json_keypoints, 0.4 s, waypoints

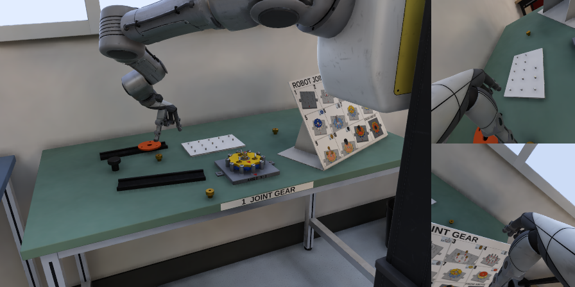R 560 -358 354, 0 0 -100, 100 0 0, 104, tips 9 -10 133, 25 112 135, 7 113 135, -11 113 131. L 740 312 82, -1 -1 -100, -60 80 0, 73, tips 9 10 133, 17 -112 134, 7 -47 80, -11 -43 71. Base. Camera -458 552 514, 88 -30 -37, -35 -94 -5
{"right": {"points": [559.8, -358.0, 473.5, 497.8, -358.1, 353.6, 621.5, -358.1, 353.4], "thumb": [8.8, -10.0, 133.1], "index": [24.9, 112.3, 134.9], "middle": [6.5, 112.7, 135.3], "ring": [-11.4, 113.1, 131.3]}, "left": {"points": [741.0, 313.3, 201.9, 711.8, 349.5, 81.8, 767.5, 274.6, 82.0], "thumb": [8.8, 10.0, 133.1], "index": [16.6, -112.0, 134.4], "middle": [7.2, -47.1, 79.9], "ring": [-10.6, -43.4, 71.1]}, "base": [0.0, 0.0, 0.000]}

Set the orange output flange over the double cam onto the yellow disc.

{"right": {"points": [559.9, -358.6, 473.4, 497.9, -358.6, 353.5, 621.6, -358.6, 353.3], "thumb": [8.8, -9.9, 133.1], "index": [24.9, 112.2, 134.9], "ring": [-11.4, 113.1, 131.4]}, "left": {"points": [817.0, 370.6, 186.1, 773.3, 386.2, 66.0, 861.0, 354.2, 66.2], "thumb": [9.0, 10.3, 132.5], "index": [16.6, -111.5, 134.9], "middle": [7.2, -47.1, 80.0], "ring": [-10.6, -43.4, 71.2]}, "base": [0.0, 0.1, 0.000]}
